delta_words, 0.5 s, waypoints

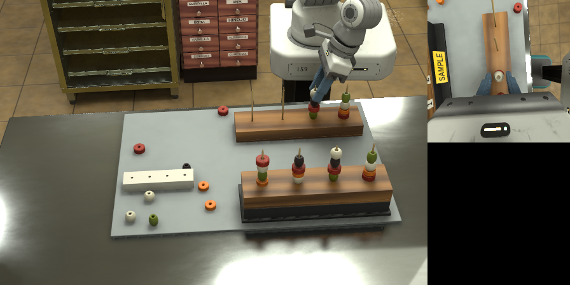R 210 909 1225, -38 93 -1, -4 0 100, 32. Camera 1930, -3 65 76, 100 4 0

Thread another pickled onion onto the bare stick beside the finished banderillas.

R left 2 up 18 near 2 tipaway 0 close 1
